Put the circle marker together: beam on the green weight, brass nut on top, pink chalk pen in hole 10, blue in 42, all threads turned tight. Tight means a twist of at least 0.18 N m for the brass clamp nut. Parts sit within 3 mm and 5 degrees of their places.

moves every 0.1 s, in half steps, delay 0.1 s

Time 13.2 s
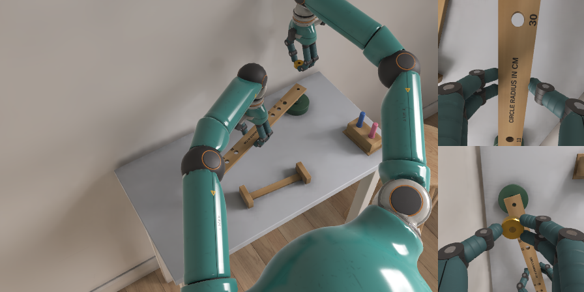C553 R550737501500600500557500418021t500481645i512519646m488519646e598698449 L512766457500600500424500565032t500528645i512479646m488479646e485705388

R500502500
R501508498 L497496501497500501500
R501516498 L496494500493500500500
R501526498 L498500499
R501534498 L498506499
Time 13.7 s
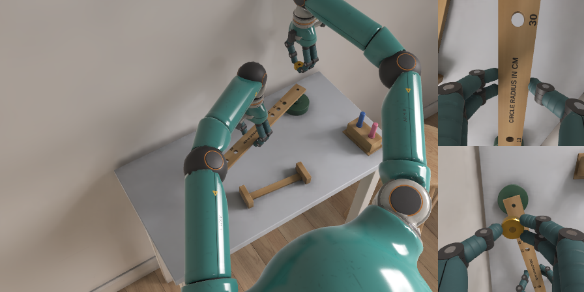C553 R550739501500600500557500418021t500481645i512519646m488519646e599700450 L512766457500600497424502565032t500528645i512479646m488479646e487706388

R501542498 L498512499
R501548498e514510500 L500516500
R502550497 L500518500
R502546497 L500520500
R501542498 L500522500
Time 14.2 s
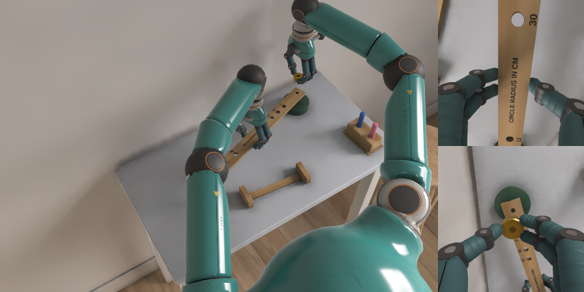C553 R550752501500600500557500418021t500481645i512519646m488519646e603704450 L511770457500600497424502565032t500528645i512479646m488479646e486708388

R501538498t500511496i500491497 L501522498
R501532498500498500500 L500518500
R501526498 L500512500
R501520498 L500506500
R501514498
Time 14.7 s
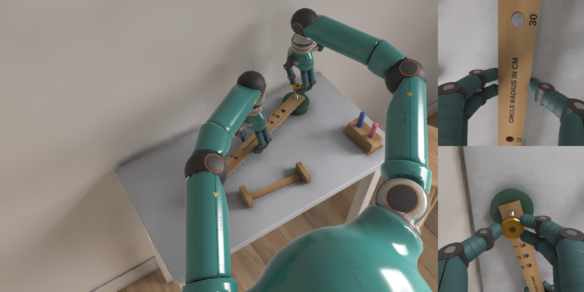C553 R550761500500600500558500418021t500481645i512519646m488519646e605707451 L511774457500600497424502565032t500528645i512479646m488479646e486710389

R500506500
hold
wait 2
R500502500
R499506502
R499508502
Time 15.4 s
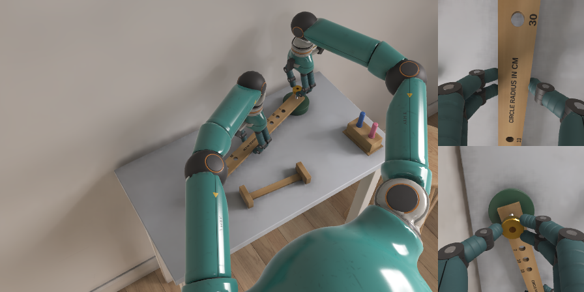C553 R550762500500600500558500418021t500481645i512519646m488519646e605707451 L511774457500600497424502565032t500528645i512479646m488479646e486710389

R499510502
R500510500
R500510500
R500510500
R500510500
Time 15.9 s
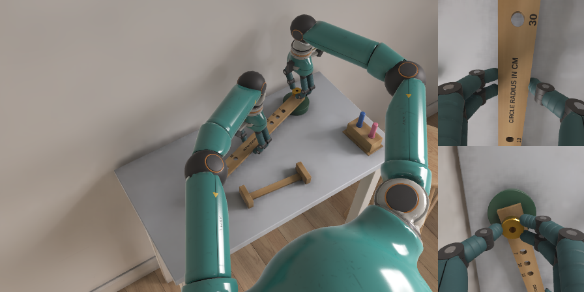C553 R550765501500600500558500418021t500481645i512519646m488519646e605708451 L511774457500600497424502565032t500528645i512479646m488479646e486710389

R500510500
R500510500
R500508500
R500506500
R498504499
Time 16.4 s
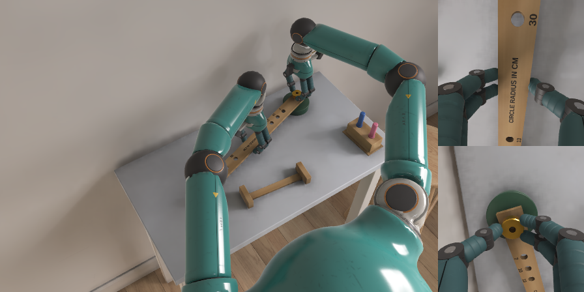C553 R550767501500600500558500418021t500481645i512519646m488519646e605709451 L511774457500600497424502565032t500528645i512479646m488479646e486710389

R500500500 L500500500
hold
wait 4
R500500500500516500500
R500500500500536500500
R500500500500566500500t500512495m500492498
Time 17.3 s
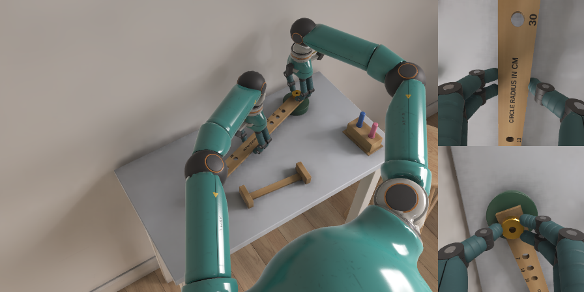C553 R550767501500600500547500412021t500481645i512518646m488519646e605709451 L511774457500600497424502565032t500528645i512479646m488479646e486710389

R503500499500592500500
R503500499500604500500e501490498
R503500499500606500500
R501500498501606498500
R501500498501608498500 L500500500
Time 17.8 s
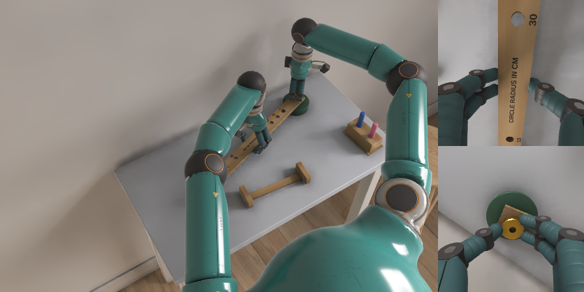C553 R551767500500600500457500410021t500481645i512519646m488519646e605708451 L511774457500600497424502565032t500528645i512479646m488479646e486710389

R501500498500608500500
R501500498500606500500e501494498
R501500498500606500500
R499500497501608498500
R499500497501608498500e498492499
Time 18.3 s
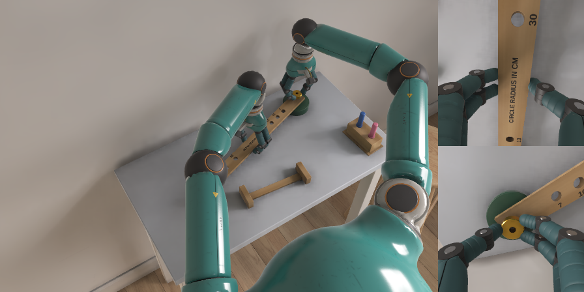C553 R551767500500600500403500477021t500481645i512519646m488519646e606708451 L511774457500600497424502565032t500528645i512479646m488479646e486710389

R499500497500608500500
R498500499500606500500
R498500499500606500500e498494499
R498500499501606498500
R498500499501608498500
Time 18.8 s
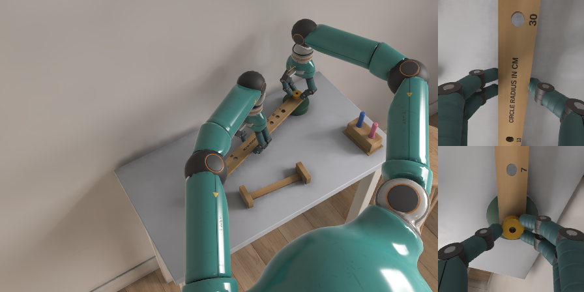C553 R551767500500600500435500576021t500481645i512518646m488519646e605706450 L511774457500600497424502565032t500528645i512479646m488479646e486710389

R498500499500608500500e499492497
R497500501500606500500
R497500501500606500500
R497500501501608498500
R499500502501608498500e496494500
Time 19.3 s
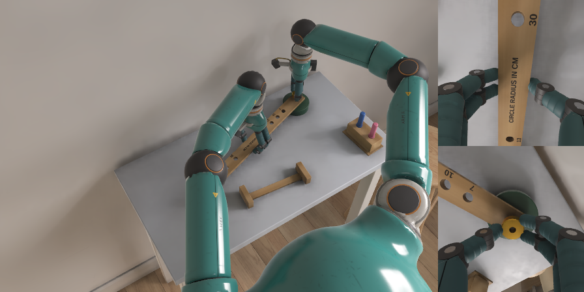C553 R550767500500600500530500595021t500481645i512519646m488519646e605705450 L511774457500600497424502565032t500528645i512479646m488479646e486710389

R499500502500606500500
R499500502502606501500
R499500502502608501500e496490500
R499500502500608500500
R501500503500606500500
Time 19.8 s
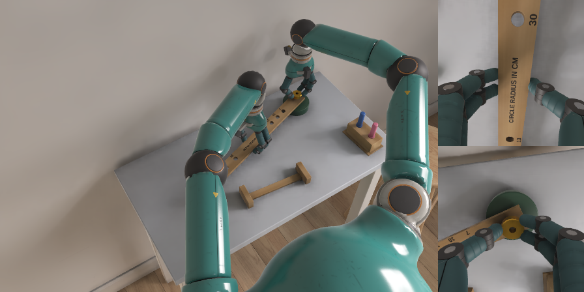C553 R550768500500600500593500536021t500481645i512519646m488519646e604703450 L511774457500600497424502565032t500528645i512479646m488479646e486710389

R501500503500606500500
R501500503501600498500e494490498
R501500503501564498500
hold
hold
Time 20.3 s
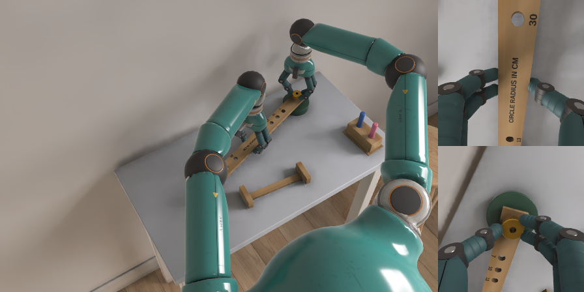C553 R550768500500600500592500460020t500481645i512519646m488519646e603702450 L511774457500600497424502565032t500528645i512479646m488479646e486710389

hold
R500500500500494500500t500506498i500495499m500495499
R500500500500482500500t500499500i500499500m500499500 Lt500482495i500516494m500515495
R500500500499446502500t500498500i500501500m500502500
R501502498499410502500t500497500i500503500m500503500
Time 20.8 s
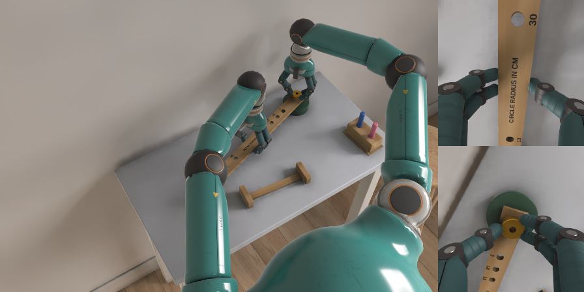C553 R550768500500600500598500478023t500479645i512520646m488520647e603702450 L511774457500600497424502565032t500528645i512479646m488479646e486710389

R499502497500394500500t500497500i500503500m500504500
R499502497500390500500e502504501
R499500497497390501500i500502500
R501500498499390502500t500498500
R501502498500390500500i500501500m500501500e503500499
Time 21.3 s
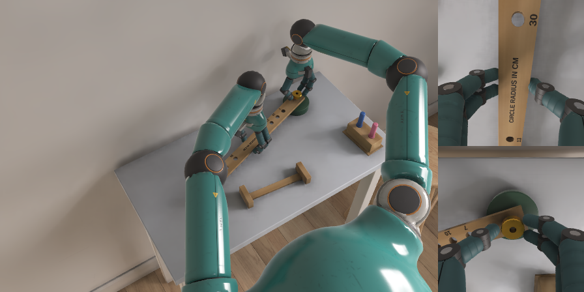C553 R550768500500600500570500571030t500476645i512523646m488524647e605704450 L511774457500600497424502565032t500529645i512479646m488479646e486710389

R503502499500390500500i500501500
R501498498500390500500i500501500
R503500499500390500500
R502500501498390499500
R502500501498390499500e501500498
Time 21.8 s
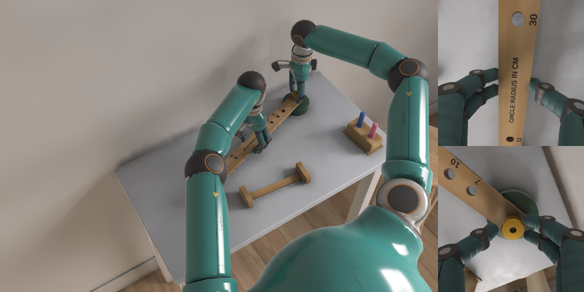C553 R551768499500600500475500597032t500475645i512524646m488524647e605706450 L511774457500600497424502565032t500529645i512479646m488479646e486710389

R502500501499390502500
R502500501499390502500
R503502502500390500500
R502500501500390500500e503502499
R499500502500390500500
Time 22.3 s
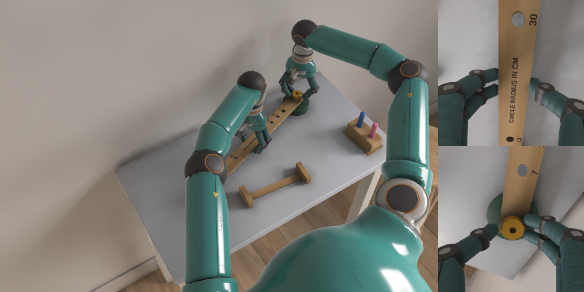C553 R551768500500600500408500538032t500475645i512524646m488524647e606707450 L511774457500600497424502565032t500529645i512479646m488479646e486710389

R499500502500392500500
R501502503498390499500e498500499
R501500503500390500500
R498500503499390502500
R499500502500390500500
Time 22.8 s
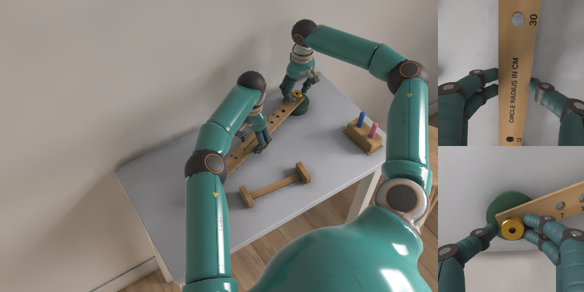C553 R551768500500600500426500433032t500475645i512524646m488524647e606708451 L511774457500600497424502565032t500529645i512479646m488479646e486710389

R497500501500390500500
R498500499500390500500e496500502
R497502501500390500500
R497500501500390500500
R498500499500390500500
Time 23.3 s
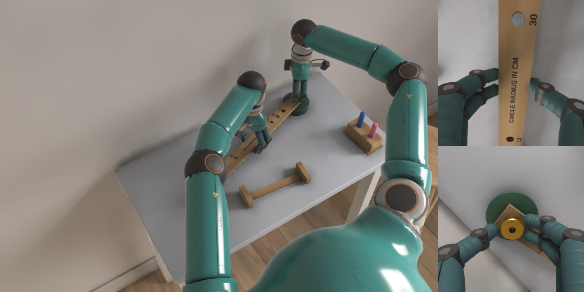C553 R550768500500600500519500402032t500475645i512524646m488524647e605710451 L511774457500600497424502565032t500529645i512479646m488479646e486710389

R498500499500398500500e496500502
R498500499500436500500
hold
R500500500500496500500
hold
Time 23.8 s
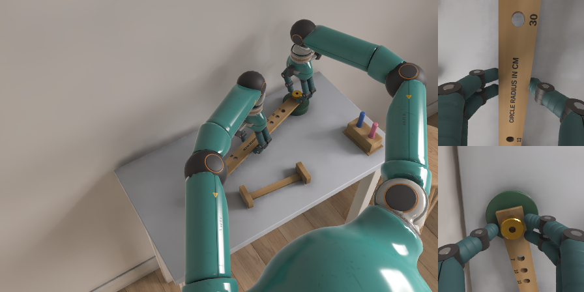C553 R550768500500600500563500423032t500475645i512524646m488524647e605710451 L511774457500600497424502565032t500529645i512479646m488479646e486710389

hold
R502500501500502500500t500503501i500496500m500495500
R502500501500506500500t500504501i500495500
R502498501500514500500m500495500
R499498502500526500500t500501500i500499500m500499500
R501500503500558500500t500506498i500496499m500495499
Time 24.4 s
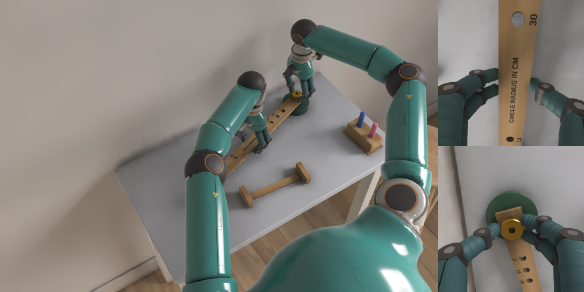C553 R550768500500600500555500416025t500478646i512520647m488521647e605710451 L511774457500600497424502565032t500529645i512479646m488479646e486710389

R502500501500590500500t500512496i500492498m500490497
R502500501500606500500t500515494i500489496m500487495e501494498
R500500500500608500500t500512495m500488496
R500500500500608500500t500512496i500490497
R501498498500608500500t500511496i500491497m500489497e501492498
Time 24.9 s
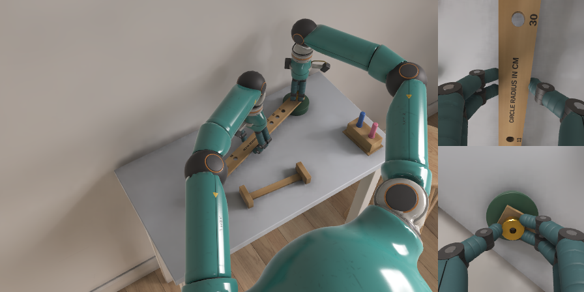C553 R551768501500600500475500403021t500481645i512519646m488519647e605709451 L511774457500600497424502565032t500529645i512479646m488479646e486710389

R501498498501610498500
R500500500501610498500t500511496m500490497
R500500500500608500500t500510497i500492498e498492499
R501498498500608500500m500491497
R501500498500610500500
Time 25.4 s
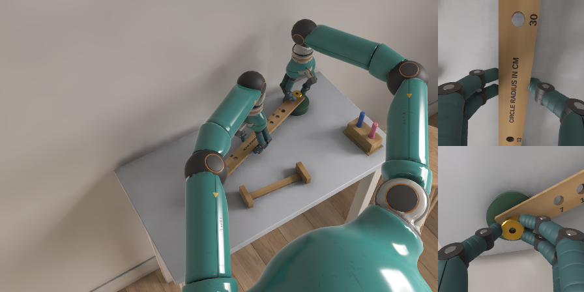C553 R551768500500600500402500480021t500481645i512518646m488519647e606707451 L511774457500600497424502565032t500529645i512479646m488479646e486710389

R500500500501610498500t500509497i500493498
R500500500501610498500m500492498e499492497
R500500500502610501500t500508497i500494498
R500498500502608501500m500493498
R500500500500608500500t500507498
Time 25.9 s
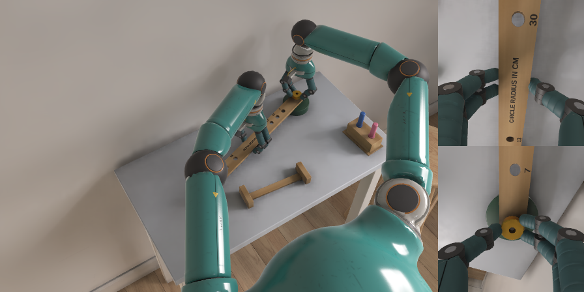C553 R551768500500600500431500573021t500481645i512518646m488519647e606706450 L511774457500600497424502565032t500529645i512479646m488479646e486710389

R500500500500610500500i500495499e496490500
R500500500500610500500m500494498
R500500500501608498500
R500500500500608500500
R500500500500610500500t500506498i500496498m500495498e496492500
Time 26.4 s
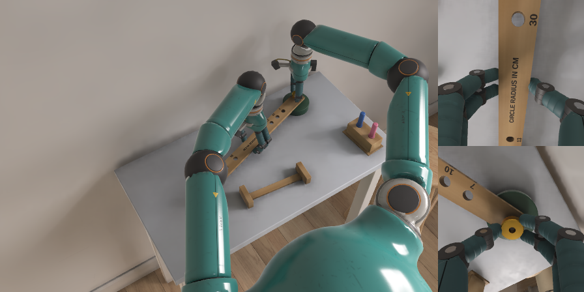C553 R550768500500600500516500599021t500480646i512518647m488519647e605705450 L511774457500600497424502565032t500529645i512479646m488479646e486710389

R500500500500610500500
R500500500501608498500i500496499
R499500502500608500500
R499498502500610500500t500507497i500495498m500494498e497492498
R499500502500610500500t500508497
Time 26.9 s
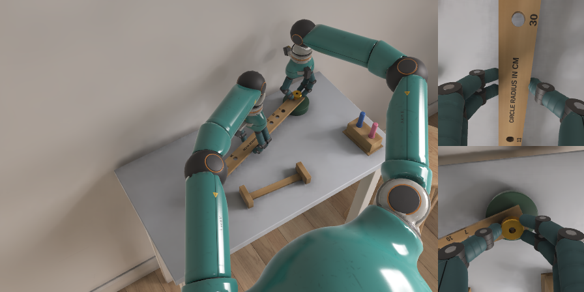C553 R550768500500600500596500529022t500480646i512518646m488519647e604704450 L511774457500600497424502565032t500529645i512479646m488479646e486710389

R499500502500608500500
R502498501501602498500i500494498m500493498e497490498
R502498501501564498500t500509497i500493498m500492498
Rt500510496
R500498500500504500500
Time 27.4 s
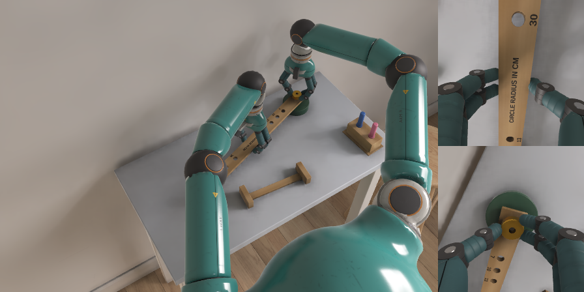C553 R550768500500600500592500461021t500480645i512518646m488519647e603702450 L511774457500600497424502565032t500529645i512479646m488479646e486710389

hold
Rt500509497
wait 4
Ri500494498
hold
hold
R500498500500494500500t500504499i500497499m500496499 Li500515495m500514496
R500498500500482500500t500499500i500499500m500499500
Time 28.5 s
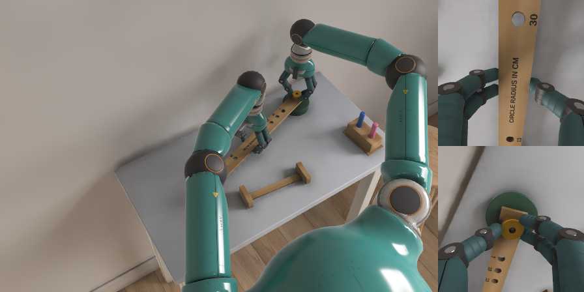C553 R550768500500600500593500462021t500480645i512519646m488519647e603702450 L511774457500600497424502565032t500529645i512479646m488479646e486710389

R498498499499446502500t500499500i500501500m500502500
R499498497499410502500t500497500i500503500m500503500
R499500497500394500500t500497500i500504500m500504500e502504501
R499502497500390500500t500497500m500503500
R499500497500390500500m500503500
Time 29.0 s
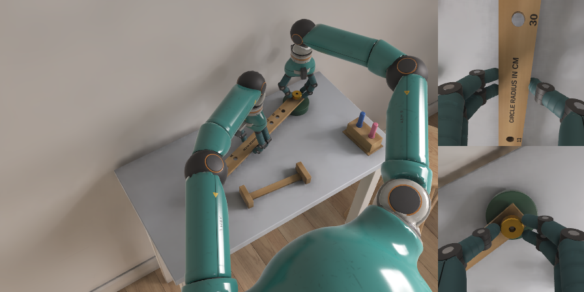C553 R550768500500600500592500538029t500476646i512523647m488523647e604704450 L511774457500600497424502565032t500529645i512479646m488479646e486710389

R503500499500392500500t500498500e506502499
R503500499500392500500i500501500
R501500498498390499500
R503502499498390499500
R502502501499390502500e503500499
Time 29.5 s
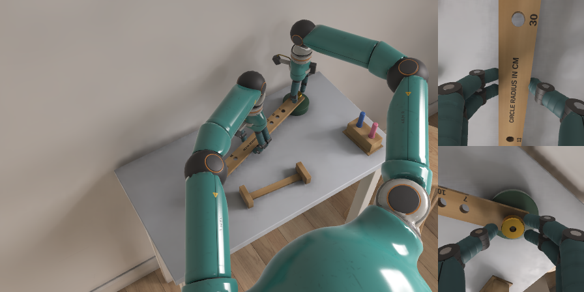C553 R550768499501600500516500599033t500474646i512524647m488525647e605705450 L511774457500600497424502565032t500529645i512479646m488479646e486710389

R502500501499390502500
R500498500500390500500
R502500501500390500500
R502502501498390499500e500504500
R502500501498390499500
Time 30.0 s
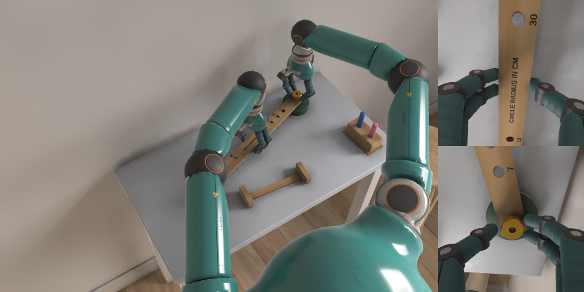C553 R551768500500600500424500565033t500474646i512524647m488525647e606706450 L511774457500600497424502565032t500529645i512479646m488479646e486710389

R502500501500390500500
R501500503499390502500e499502502
R501500503499390502500
R499500502500390500500
R502502501500390500500
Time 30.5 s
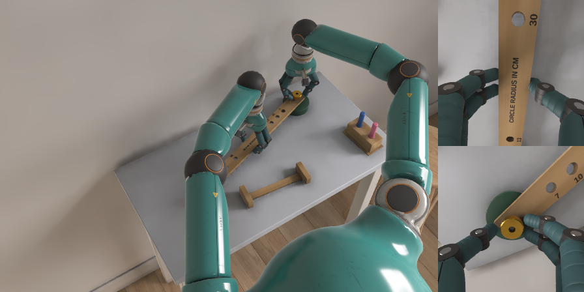C553 R551768500500600500403500478033t500474646i512524647m488525647e606707450 L511774457500600497424502565032t500529645i512479646m488479646e486710389

R499500502500390500500e500502500
R499500502500392500500
R496500502500390500500
R497500501500390500500e497500501
R497500501500390500500
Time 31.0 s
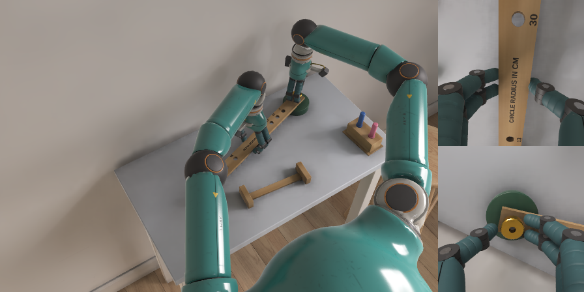C553 R551768501500600500478500402033t500474646i512524647m488525647e606709451 L511774457500600497424502565032t500529645i512479646m488479646e486710389

R498500499500390500500
R498500499498390499500
R498500499498398499500
R497500501499436502500e497498501
hold
